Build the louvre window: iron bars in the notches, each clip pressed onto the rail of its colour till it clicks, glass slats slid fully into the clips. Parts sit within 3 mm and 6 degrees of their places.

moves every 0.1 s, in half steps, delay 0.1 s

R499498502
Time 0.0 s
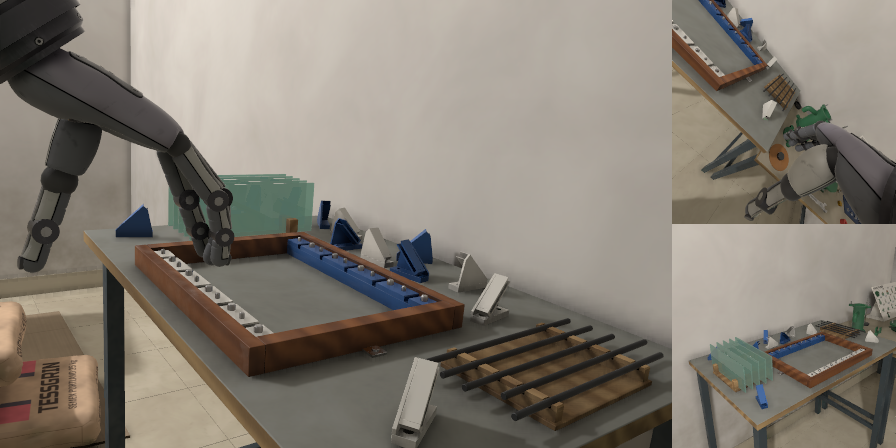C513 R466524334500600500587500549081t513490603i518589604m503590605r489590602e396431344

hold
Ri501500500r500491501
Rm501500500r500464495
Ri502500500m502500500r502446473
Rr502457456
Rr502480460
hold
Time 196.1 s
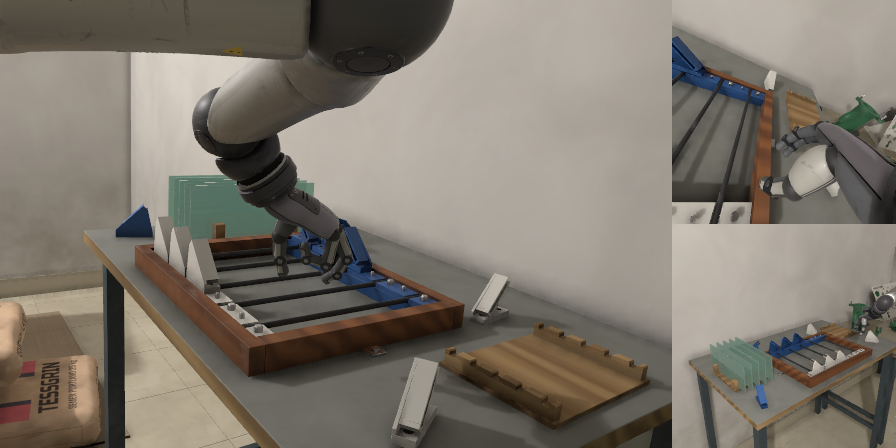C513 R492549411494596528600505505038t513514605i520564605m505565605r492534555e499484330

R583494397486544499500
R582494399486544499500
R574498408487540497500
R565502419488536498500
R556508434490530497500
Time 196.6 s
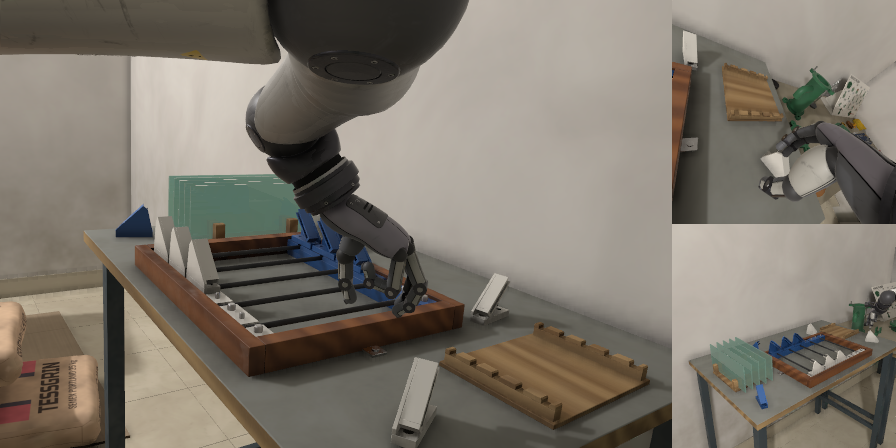C513 R511548387503598518596503471038t513514605i520564605m505565605r492534555e497486314

R543512450491522498500
R525516469496514499500
R513518484
R504512495
hold
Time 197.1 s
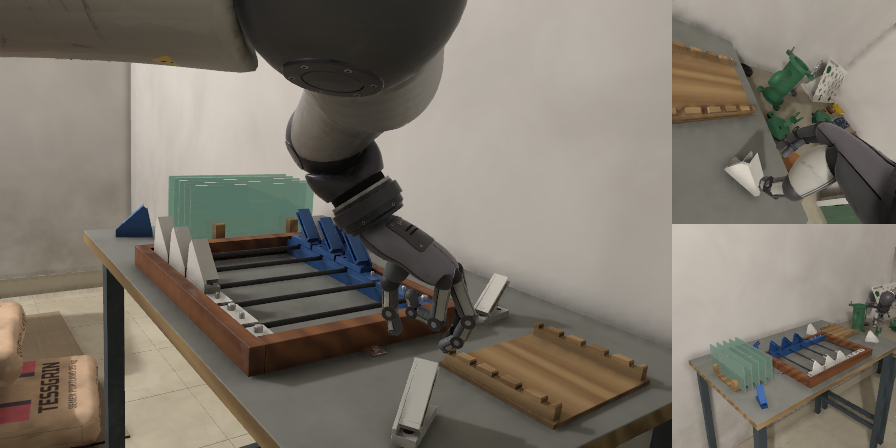C513 R520551377506599513590500456038t513514605i520564605m505565605r492534555e496487309

hold
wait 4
R497500503
hold
hold
hold
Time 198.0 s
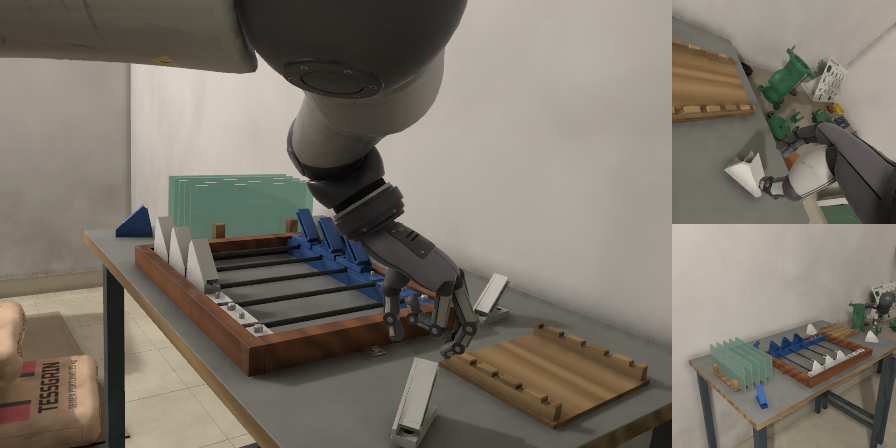C513 R520552377506599513590500456038t513514605i520564605m505565605r492534555e496487309

R499520504
R502542507498498499500
R502558510
R502556510498498499500
R502546507500498500500
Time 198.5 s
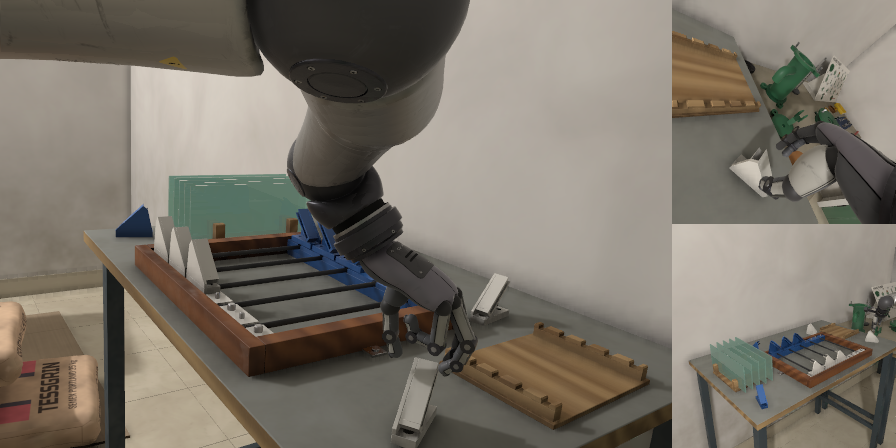C513 R521558378506599512590500457038t513514605i520564605m505565605r492534555e496488312

R501530506
R500516503
hold
hold
hold
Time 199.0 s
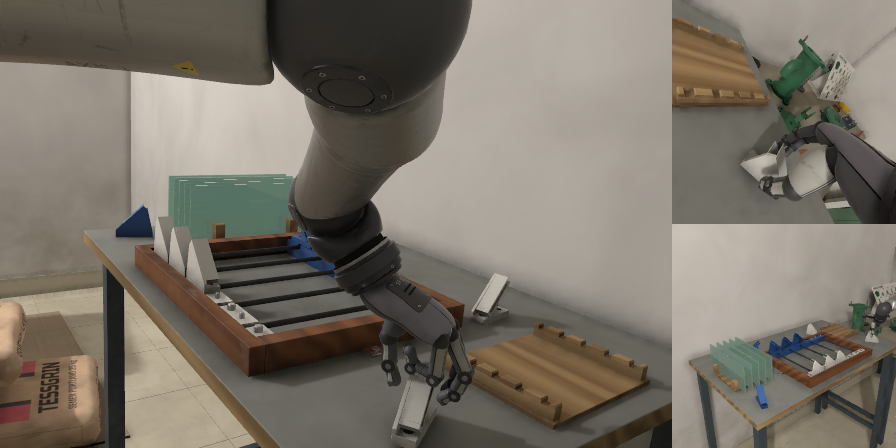C513 R521565379506599512591500458038t513514605i520564605m505565605r492534555e497489316

hold
Rt500509499i500492500m500492500
Rt500512499i500489500m500489500
Rt500506500i500494500m500494500
Rt500504500m500499500r500500499
Rt501508498i500498499m500499499r500500498
Rt501511498i500496499m500497499
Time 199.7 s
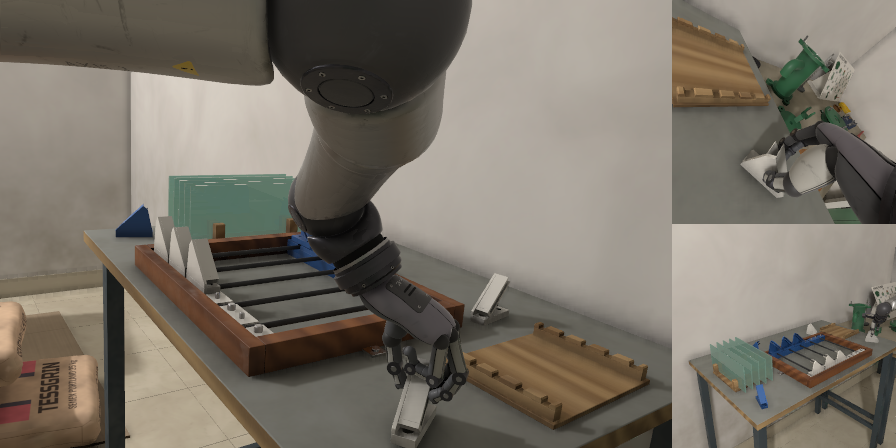C513 R521565379506599512591500458023t512522604i520557605m505557605r492534555e497489316

R497486500t501509498r500500498
R497464500t501509498i499494499m500495499r500500498
R482450516500492500500i499493499m500494499r500500498
R456450539500478500500m500494498r500500498
R433460561500466500500t500510497r500500498e506494525
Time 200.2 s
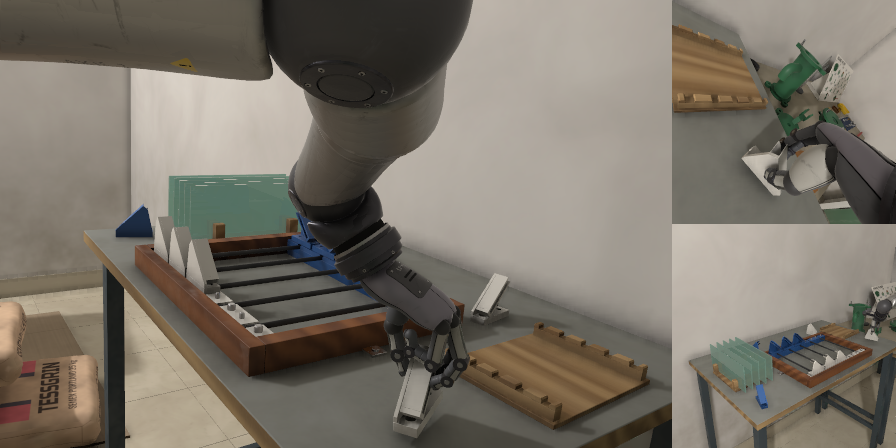C513 R520561379506599512591500459019t513525604i520556605m506556605r492534552e497488314

R420470574500460500500r500500498e506494543
R415476580500458500500e507494552
R413478579500456500500r500501498e506490556
R413478579500456500500e503492564
R413478579500456500500
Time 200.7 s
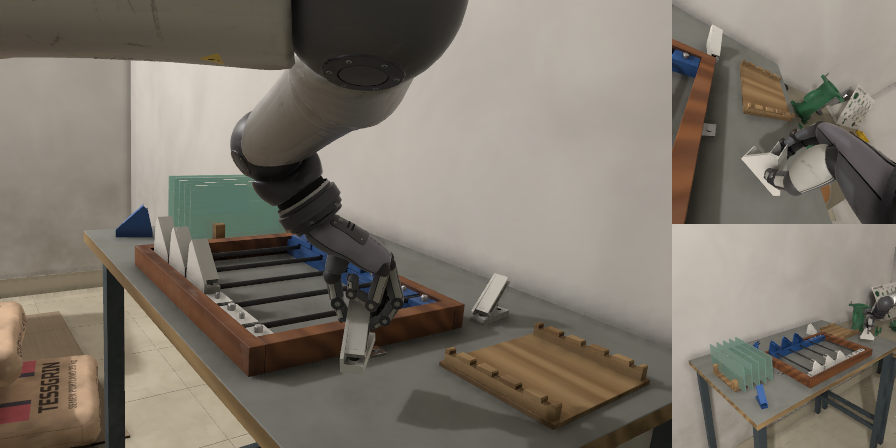C513 R504554395502599513599500487019t513524604i520555605m506556605r492534549e498486323

R413478579500456500500r500501499
R413478579500456500500
R413478579500458500500
R413478579500458500500
R416478579502458501500e484490567
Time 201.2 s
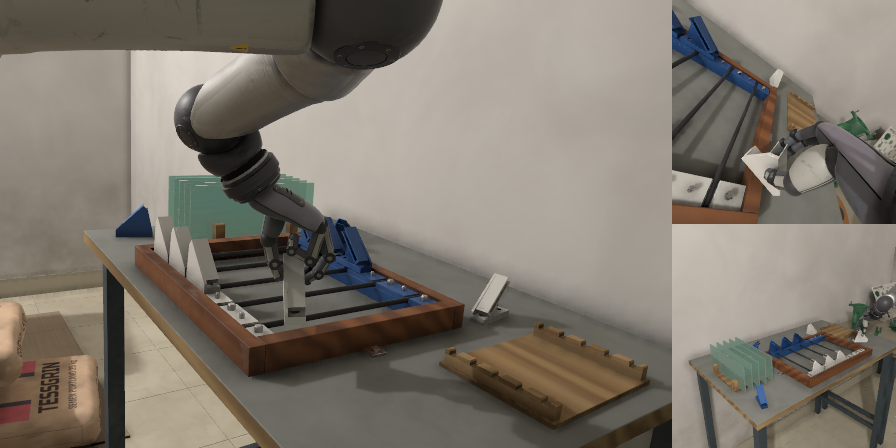C513 R485549413498599513598499520018t513524604i520555605m506556605r492536548e498483339

R417482577502458501500e480494569
R422490571500460500500e481496562
R429502563500464500500e479500558
R444516550500472500500e481508549
R462528534502482501500e486516533
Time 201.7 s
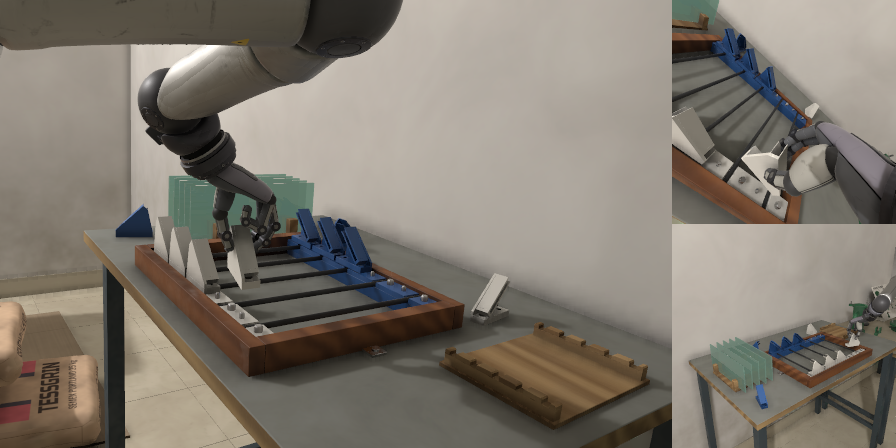C513 R467547429494599512587500549018t513524604i520555605m506556605r492536548e493481355

R481532518
R491530505500496500500
R496518502
hold
hold
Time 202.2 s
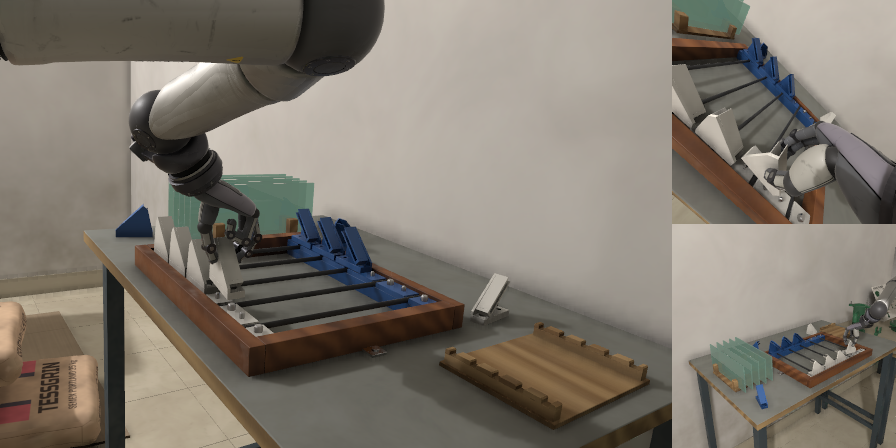C513 R463553434492599511582500557018t513524604i520555605m506556605r492536548e491484360

R498500499
hold
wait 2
R497500500497498500500
R497502500493496499500
R496504502490494500500
